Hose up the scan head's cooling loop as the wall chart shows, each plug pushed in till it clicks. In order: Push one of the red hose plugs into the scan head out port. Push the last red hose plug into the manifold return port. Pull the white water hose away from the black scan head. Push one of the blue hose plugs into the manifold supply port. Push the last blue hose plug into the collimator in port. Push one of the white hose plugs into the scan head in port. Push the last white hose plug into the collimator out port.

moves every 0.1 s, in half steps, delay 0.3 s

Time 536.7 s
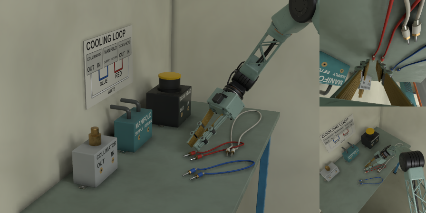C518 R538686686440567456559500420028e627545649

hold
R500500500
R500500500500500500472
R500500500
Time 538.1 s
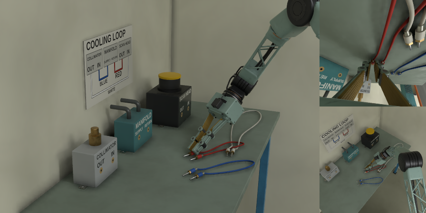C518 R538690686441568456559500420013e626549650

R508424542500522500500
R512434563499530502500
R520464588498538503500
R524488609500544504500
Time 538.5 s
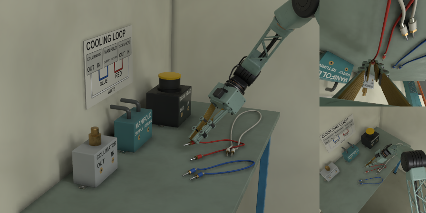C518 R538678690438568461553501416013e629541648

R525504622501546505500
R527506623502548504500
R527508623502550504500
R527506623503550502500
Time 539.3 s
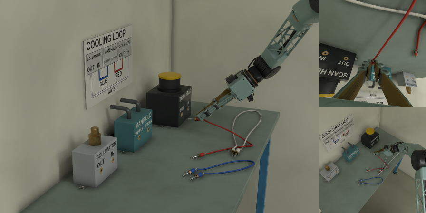C518 R548673736424564503495498400013e643538652

R488522567504526500500
R472528551504516500500
R467528532
R472520516
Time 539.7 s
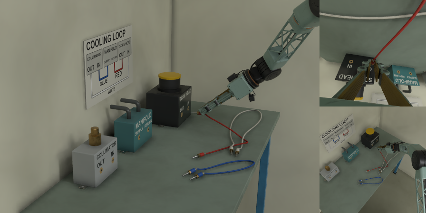C518 R551675757426563523469499405013e645542655

R485508505
hold
R500502500
hold
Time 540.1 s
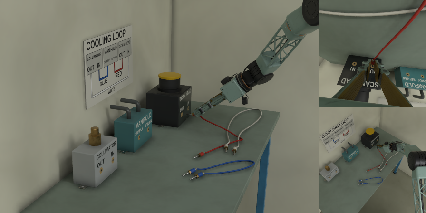C518 R546679763427563527465500406013e640549657

hold
hold
hold
R492500498499502497500
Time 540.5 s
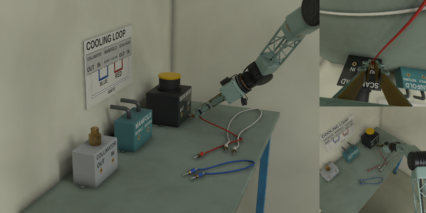C518 R545680763427563528465500407013e640549657

R486500496498504496500
R482502499499504495500
R482502503499504497500
R478500506
R479500508
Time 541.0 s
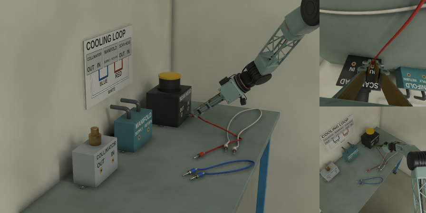C518 R544680763428564528463500407013e639549656

R482500508
R482500508
R482498508502500501500
R479498508
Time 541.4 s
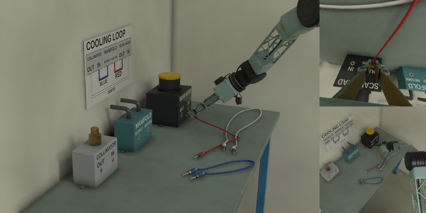C518 R540680764430565529462500408013e635550656

R480500507502502504500
R479498508
R475498511
R470498512504500505500
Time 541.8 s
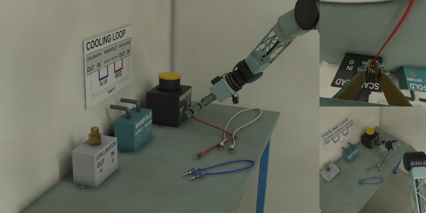C518 R537680765430566529462500407013e634553656

R473500510
R476500509503500506500
hold
hold
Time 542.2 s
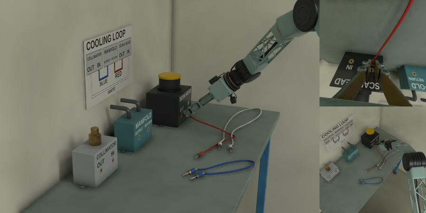C518 R534680766430565529462500408013e633554656

hold
R488498505503502502500
R497498501501500498500
R501498498500500500500
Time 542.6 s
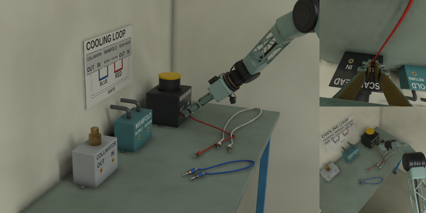C518 R534680766429565529462500407013e633555656

R502500497
hold
hold
hold
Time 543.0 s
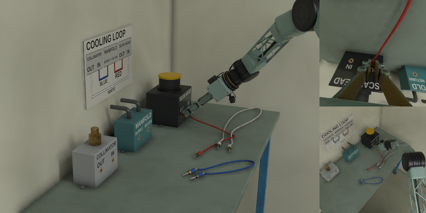C518 R534680766431566529462501408013e632554655

R502500497500498500515
hold
hold
hold
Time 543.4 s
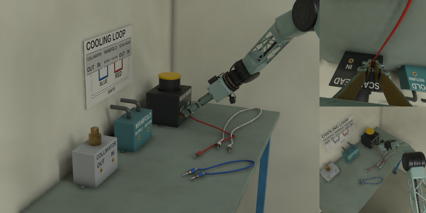C518 R534680766430565529462501408013e632554656

R503496499
R509484496
R521466489500498500500
R530448481498490499500
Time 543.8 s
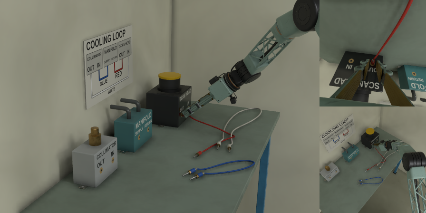C518 R535680766430565529462500407029e633554656

R531448460498478499500
R523466434498462499500
R512486409497448501500
R507498395495440501500
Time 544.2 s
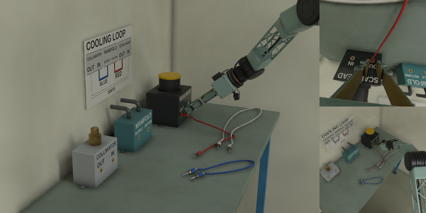C518 R538673763429565528464501407029e636547654

R504500386495438501500
R505502385495436501500
R505502385495436501500
R505504385493434500500
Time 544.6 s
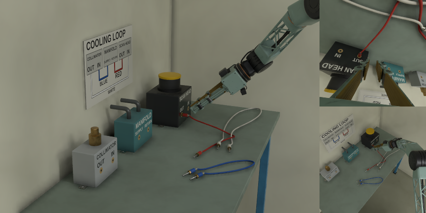C518 R542669746424565504496501400029e641543654

R504500384492434502500
R503502385492434502500
R503504388493436500500
R504504395493442500500
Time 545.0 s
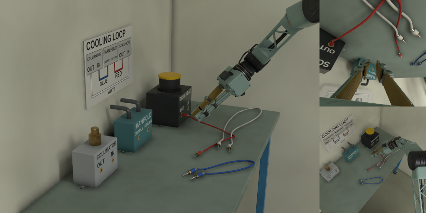C518 R543669721429565471538501408029e639547655

R504512411494450499500
R503526432494460499500
R501534454496470500500
R502534478496484500500
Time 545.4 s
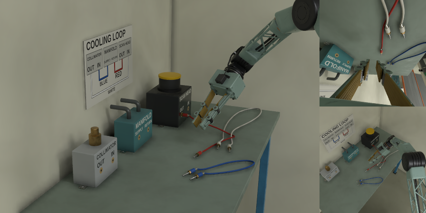C518 R543669698448564443573500432029e631553655

R502526492496492500500
hold
hold
hold
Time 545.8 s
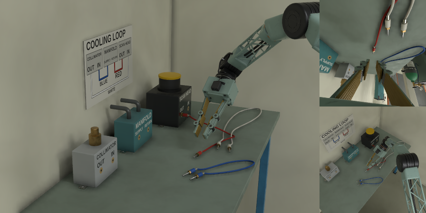C518 R544675687461563433586499449029e624561655

hold
R498512499502502501500
R499524502503504499500
R499538502504506500500
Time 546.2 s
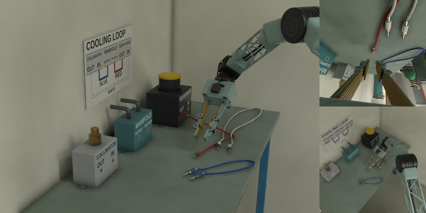C518 R544676687462562431587498450029e623563655

R499544502504506500500
R499542502
R499536502503504499500
R500530500
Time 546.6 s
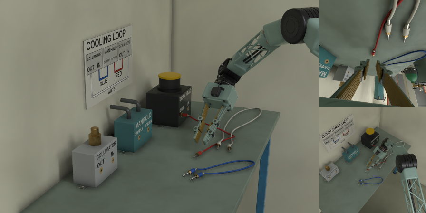C518 R544681687460563433585499448029e623564656

R500524500
R499516502
R500504500
hold
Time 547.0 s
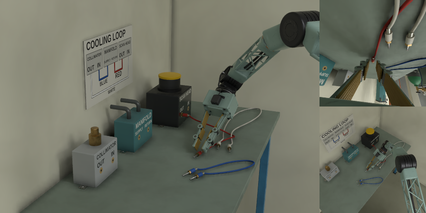C518 R544689687458563435584500446029e623568657

R500500500502500501472
hold
hold
hold
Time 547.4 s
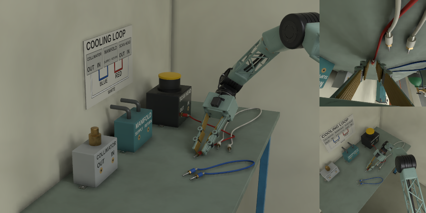C518 R543691687458564435584500446029e623568657

hold
hold
hold
hold
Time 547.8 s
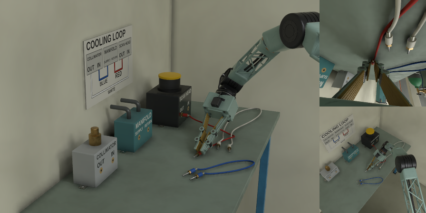C518 R543691687458564435584500446013e623568657

R499488502
R496474502
R492454505500506500500
R489442507500516500500
R487438511500530500500
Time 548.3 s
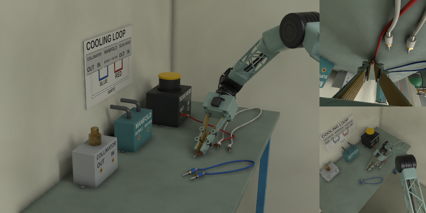C518 R543690688458564435584500446013e623568657

R486446512500542500500
R481454517501548498500
R474462524501548498500
R467480529501548498500
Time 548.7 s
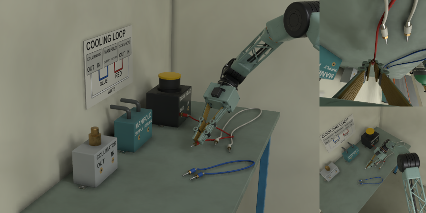C518 R541679689451564441577500436013e626556654

R460498532501550498500
R459506534503550499500
R458506536504550498500
R460504537504552498500
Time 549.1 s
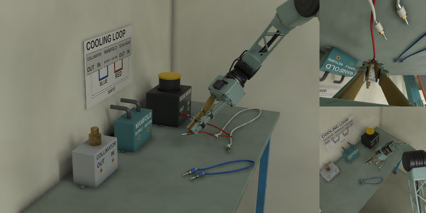C518 R535671694434564461550499414013e631540648

R459506534504552498500
R459506534504552498500
R459506534502552497500
R458510531502550497500
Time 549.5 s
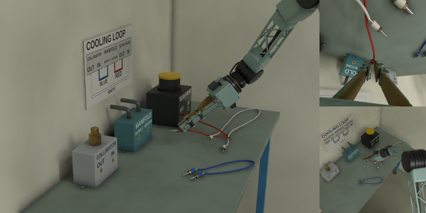C518 R526673701424564486517498401013e629532642

R458514528504546498500
R457522526504532498500
R456526520504520498500
R460524516
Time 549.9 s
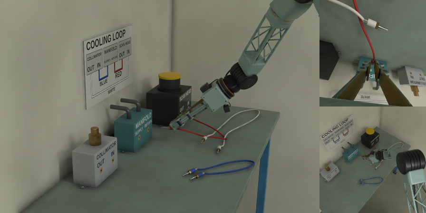C518 R518674709425565513481498402013e621528635

R472518509
R485510505
hold
hold
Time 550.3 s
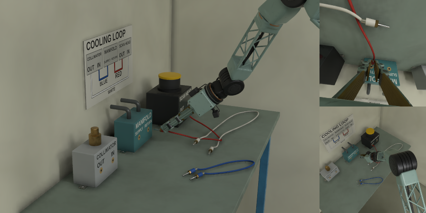C518 R509679713429566526465499406013e613532632

hold
hold
hold
R495500504501504503500
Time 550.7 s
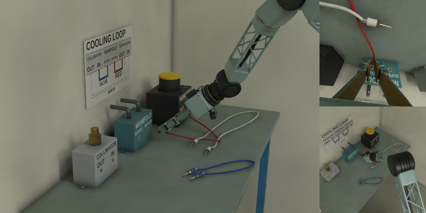C518 R507681714429565527465500406013e611533632

R489500507
R482500508501504503500
R480500507
R480500507
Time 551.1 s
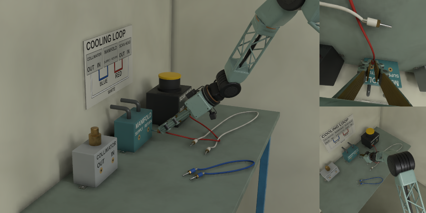C518 R507681714429565527464500407013e611534632

R479500508
R479500508
R480500507
R478498510
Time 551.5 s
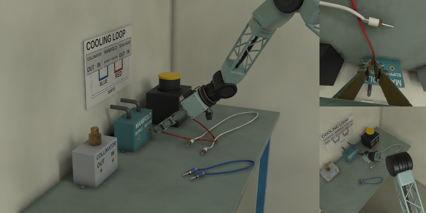C518 R503681715429564528463499407013e609536632

R478498510502500504500
R472498511
R471500510503502506500
R466500515
